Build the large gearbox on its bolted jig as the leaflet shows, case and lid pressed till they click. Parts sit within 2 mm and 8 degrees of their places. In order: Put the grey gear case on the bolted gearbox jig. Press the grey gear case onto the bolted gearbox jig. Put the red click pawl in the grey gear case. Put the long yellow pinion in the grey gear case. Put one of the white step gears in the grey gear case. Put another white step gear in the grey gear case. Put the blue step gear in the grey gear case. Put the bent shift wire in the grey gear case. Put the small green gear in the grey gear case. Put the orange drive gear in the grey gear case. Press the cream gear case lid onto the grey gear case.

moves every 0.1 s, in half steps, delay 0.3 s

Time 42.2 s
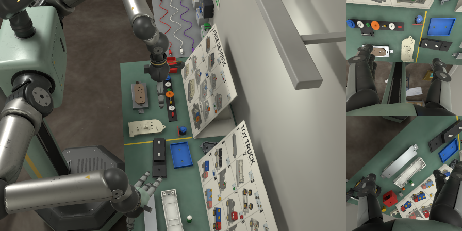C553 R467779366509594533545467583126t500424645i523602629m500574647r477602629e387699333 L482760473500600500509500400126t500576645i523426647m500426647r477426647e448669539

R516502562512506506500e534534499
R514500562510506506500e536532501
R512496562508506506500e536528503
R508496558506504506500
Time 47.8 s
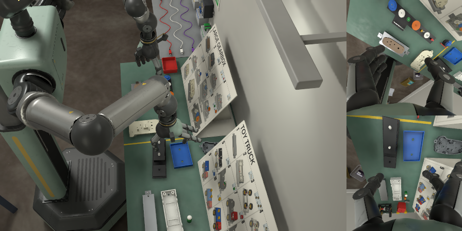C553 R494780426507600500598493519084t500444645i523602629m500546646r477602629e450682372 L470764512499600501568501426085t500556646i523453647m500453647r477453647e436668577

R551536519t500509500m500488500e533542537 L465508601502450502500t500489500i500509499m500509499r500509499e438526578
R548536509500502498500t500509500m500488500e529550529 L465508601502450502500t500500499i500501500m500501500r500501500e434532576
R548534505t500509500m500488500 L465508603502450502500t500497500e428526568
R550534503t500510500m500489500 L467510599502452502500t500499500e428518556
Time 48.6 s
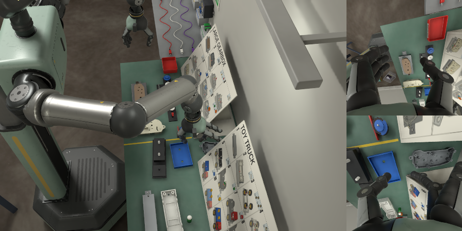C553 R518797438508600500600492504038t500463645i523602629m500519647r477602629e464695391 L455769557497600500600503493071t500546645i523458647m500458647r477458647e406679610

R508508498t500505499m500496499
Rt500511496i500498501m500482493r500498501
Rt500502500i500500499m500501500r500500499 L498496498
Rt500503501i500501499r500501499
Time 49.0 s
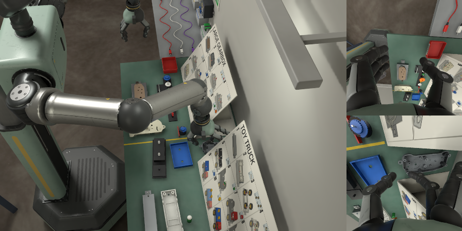C553 R524802439508600500600492504022t500476645i523602629m500516647r477602629e466699394 L452770567496600499599504510070t500545645i523457647m500457647r477457647e399683614

Rt500501501m500509503
Rt500507498i500499501m500490496r500499501
Rt500501500i500500501m500501500r500500501
Rt500500501m500503501
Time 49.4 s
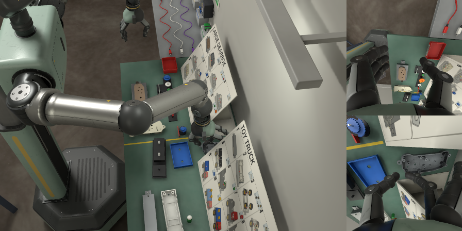C553 R524802439509600500600491504016t500480645i523602629m500514646r477602629e466699394 L452770567496600499599504510070t500545645i523457647m500457647r477457647e400683614

Rt500499501
hold
Ri500501499r500501499
hold
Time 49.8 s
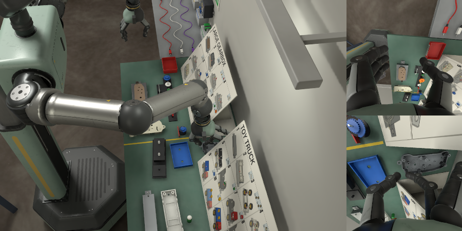C553 R524802439509600500600491504013t500482645i523603629m500514646r477603629e466699394 L452770567496600499599504510070t500545645i523457647m500457647r477457647e400683614

R498498496
L498496498
hold
hold
hold
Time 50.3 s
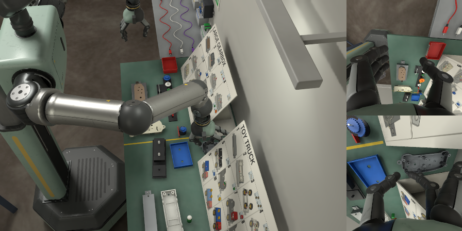C553 R524802438509600500600491504016t500482645i523601630m500516646r477601630e466699394 L452770567496600499599504510070t500545645i523457647m500457647r477457647e400683614

R498510498t500503500m500498500
R496522498t500507498i500500499m500489496r500500499
R494532500t500501500i500501499m500499500r500501499
R496532500t500503499m500495498
R496528500t500512495i500500499m500484493r500500499
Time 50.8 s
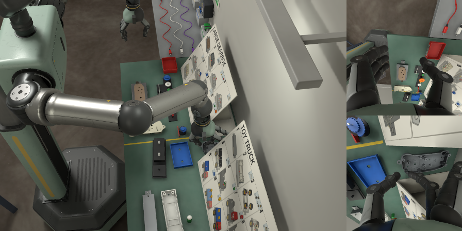C553 R524803438509600500600491504014t500483645i523601630m500515646r477601630e466701394 L452770567496600499599504510070t500545645i523457647m500457647r477457647e400683614

R498518498t500502499i500503497m500497499r500503498
R498514498t500497502i500504496m500506503r500504496 L496498498
R498512498i500503498r500503498
R498508500r500504496
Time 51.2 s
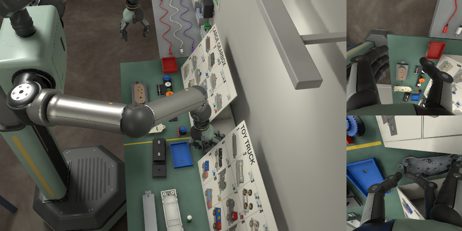C553 R524810439509600500600491505000t500490643i523599633m500504642r477599633e467704395 L452770567496600499599504510070t500545645i523457647m500457647r477457647e400683614

Ri500504496
Rt500499500i500503497r500502498
Ri500502498
hold
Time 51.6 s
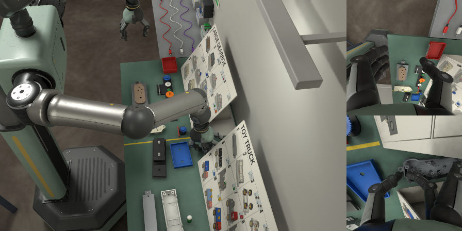C553 R524812439509600500600491504009t500486645i523600631m500512646r477601631e467706395 L452770567496600499599504510070t500545645i523457647m500457647r477457647e399683614

hold
Rt500504500m500497500
Rt500505500m500495500
hold
Rt500505500m500495500
R498498500t500505500m500495500
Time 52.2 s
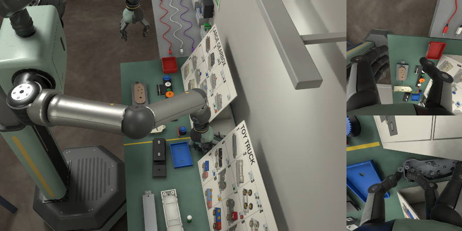C553 R524812439509600500600491504009t500486645i523602629m500513647r477603629e467706395 L452770567496600499599504510070t500545645i523457647m500457647r477457647e399683614

Rt500501500m500499500
Rt500508496i500497502m500487493r500497503
Rt500516491i500494505m500475485r500494505
Rt500521487i500494505m500468478r500494505
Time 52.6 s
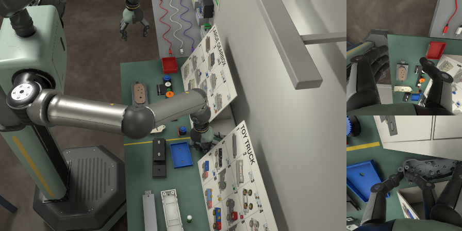C553 R524812439509600500600491504000t500491645i523602629m500508647r477603629e467706395 L452770567496600499599504510070t500545645i523457647m500457647r477457647e400683614

Rt500520488i500494505m500470480r500494505
Rt500520489i500494505m500469480r500494505
Ri500493505r500493505
Ri500493504r500493505
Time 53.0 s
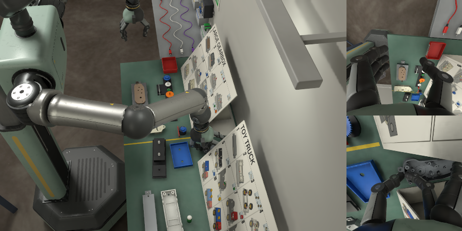C553 R524812439509600500600491504000t500493644i523597634m500506646r477597634e467706395 L452770567496600499599504510070t500545645i523457647m500457647r477457647e400683614

Ri500493504
Ri500493504r500495503
Ri500493504r500497502
Ri500493504
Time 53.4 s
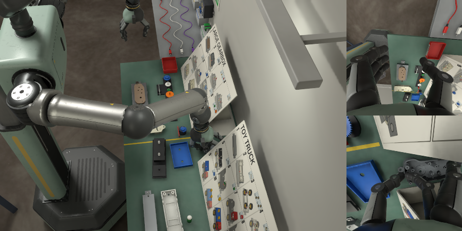C553 R524812439509600500599491504000t500493644i523589639m500506646r477590639e467706395 L452770567496600499599504510070t500545645i523457647m500457647r477457647e400683614

Ri500494503r500498501
hold
hold
R498492500i500498501r500498501
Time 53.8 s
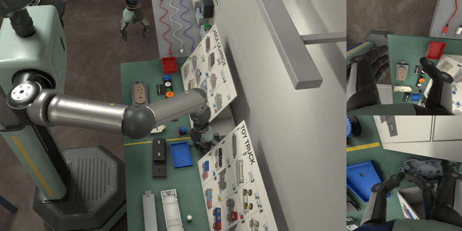C553 R524812439509600500599491504000t500493644i523581644m500506646r477587641e467706395 L452770567496600499599504510070t500545645i523457647m500457647r477457647e399683614

R498486500
R496478498
R494472498r500498501
R494472498
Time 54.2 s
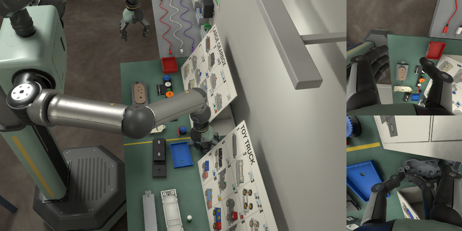C553 R524811439509600500600491504000t500493644i523578645m500506646r477584643e467705395 L452770567496600499599504510070t500545645i523457647m500457647r477457647e399683614

R494478498
R496486498
hold
hold
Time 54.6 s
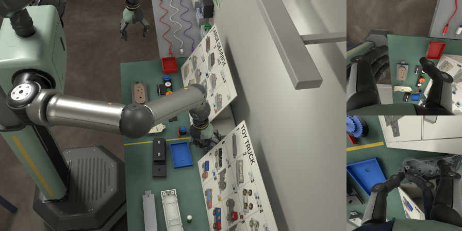C553 R523806439509600500599491504000t500493644i523577645m500506646r477582643e466702393 L452770567496600499599504510070t500545645i523457647m500457647r477457647e399683614

hold
hold
R492488498500500498500
R484474498502500494500e491482482
R470462497502500490500e483470466 L498498498
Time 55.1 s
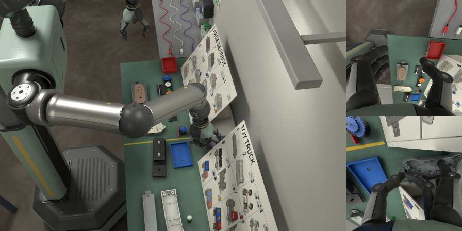C553 R523805439509600500600491504000t500493644i523577645m500506646r477582643e466702393 L452770567496600499599504510070t500545645i523457647m500457647r477457647e400683614

R454456493502500488500
R434464494
R420476494500500498500
R416484496
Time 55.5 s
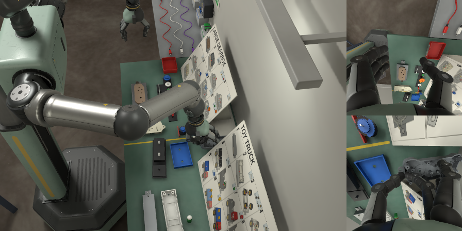C553 R517798438515599501599485504000t500493644i523577645m500506646r477582643e462696386 L452770567496600499599504510070t500545645i523457647m500457647r477457647e399683614

R416484498e479486467
R416484500500498500500e481484475
R416486506500492500500e485488480
R427490528500474502500e498494500
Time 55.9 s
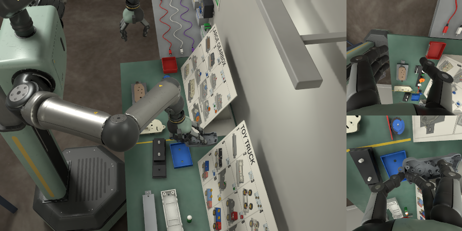C553 R500794438517599501598483504000t500493644i523577645m500506646r477582643e457694376 L452770567496600499599504510070t500545645i523457647m500457647r477457647e400683614

R439492550500458502500e509492520
R456496567500448502500e519494537
R470498575500442500500e523494545
R476498577500440500500
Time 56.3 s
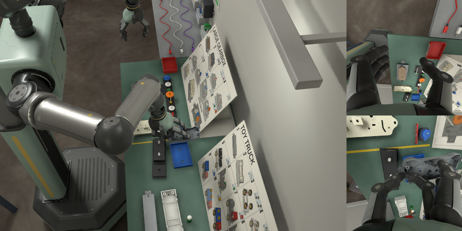C553 R484792443516599504596483522000t500493644i523577645m500506646r477582643e456691375 L452770567496600499599504510070t500545645i523457647m500457647r477457647e400683614

R476498575500442500500
R478498573500442500500
R478500573500442500500
R478498577500440500500e520496561
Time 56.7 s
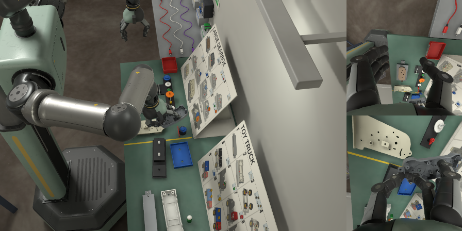C553 R478792460513599510578484561000t500493644i523577645m500506646r477582643e461690386 L452770567496600499599504510070t500545645i523457647m500457647r477457647e400683614

R476498577500440500500e516490564
R478498573500442500500e514494564
R478498573500442500500e512498564
R478498573502442500500e510500564
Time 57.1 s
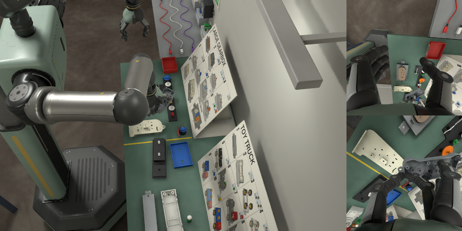C553 R474792477507599514543484589000t500493644i523577645m500506646r477582643e465689399 L452770567496600499599504510070t500545645i523457647m500457647r477457647e400683614

R480504571502446500500e508502564
R488520554500458500500e508510558
R495536534500472500500e507522544
R500536514
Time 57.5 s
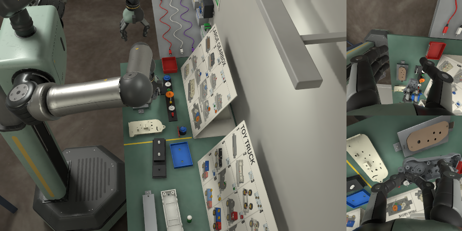C553 R469792493500599516502484599000t500493644i523577645m500506646r477582643e467688414 L452770567496600499599504510070t500545645i523457647m500457647r477457647e400683614

R502526502
R500514496502500498500
hold
R498498498
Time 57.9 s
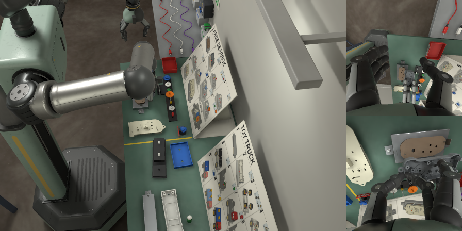C553 R469799498498599516490484598000t500493644i523577645m500506646r477582643e468693420 L452770567496600499599504510070t500545645i523457647m500457647r477457647e400683613

R500498500500500500500
R500498498
hold
hold
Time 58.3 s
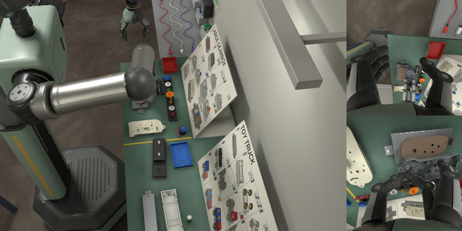C553 R469800498499599516489484598000t500493644i523577645m500506646r477582643e468693420 L452770567496600499599504510070t500545645i523457647m500457647r477457647e400683614

hold
R488498496
R476500495
R464502491500498500500
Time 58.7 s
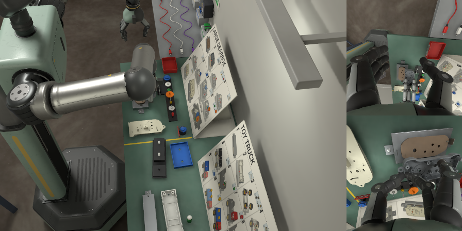C553 R469800498498599516489484598000t500493644i523577645m500506646r477582643e468693420 L452770567496600499599504510070t500545645i523457647m500457647r477457647e400683614

R456506487
R460510489502498500500
R472512493
R486510494
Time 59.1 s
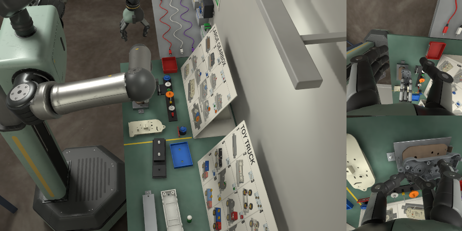C553 R462801496498599516488484598000t500493644i523577645m500506646r477582643e469694419 L452770567496600499599504510070t500545645i523457647m500457647r477457647e400683614

R496508496
R498508498e500502506
R498506498
R498504498
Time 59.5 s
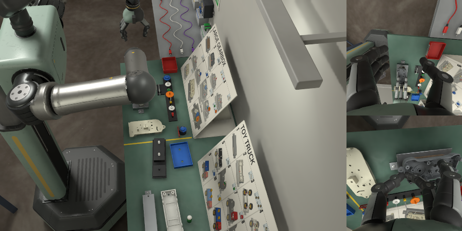C553 R459803495498599517488483598000t500493644i523577645m500506646r477582643e469696419 L452770567496600499599504510070t500545645i523457647m500457647r477457647e400683614

R498504498
hold
hold
hold
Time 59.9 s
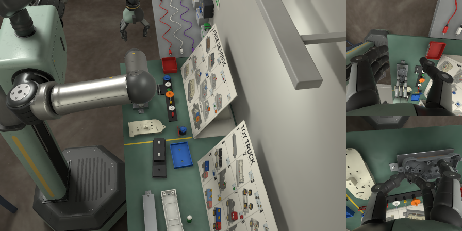C553 R458805495498599517488483598000t500493644i523577645m500506646r477582644e469696419 L452770567496600499599504510070t500545645i523457647m500457647r477457647e400683614

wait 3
R498502498502500500500
hold
R500502498502500502500
hold
R498500498502500500500
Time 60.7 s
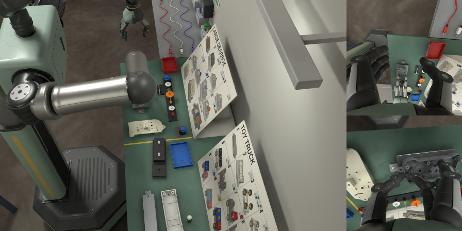C553 R458805495498598517488482598000t500493644i523577645m500506646r477582643e469697419 L452770567496600499599504510070t500545645i523457647m500457647r477457647e400683614

hold
hold
R498500498t500515493m500475486r500499500
Rt500505498m500491496
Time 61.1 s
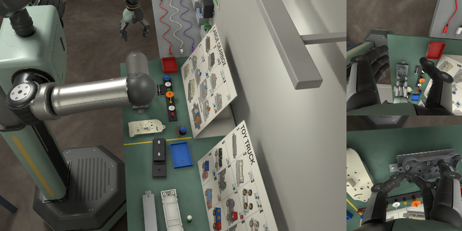C553 R459805495497598519488481597000t500493644i523577645m500506646r477581644e469697418 L452770567496600499599504510070t500545645i523457647m500457647r477457647e400683614

Rt500499500m500500501r500501500
Rm500501500r500501500
Rt500499500
Rm500500499
Rt500497500m500502499
hold
Rt500497499m500502499
Rt500498500i500505498m500502500r500504498
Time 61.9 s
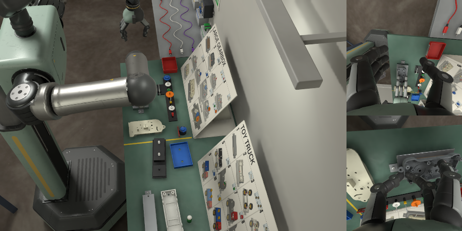C553 R458806495497598519488481597002t500490644i523577645m500509646r477582644e469697418 L452770567496600499599504510070t500545645i523457647m500457647r477457647e400683614

Ri500510495r500508495
Rt500499501i500514492m500501501r500510494
R498496498t500499501i500513492m500501501r500509494
R498486498t500499501i500513491m500501501r500509493
R498474498t500497500i500511491m500503500
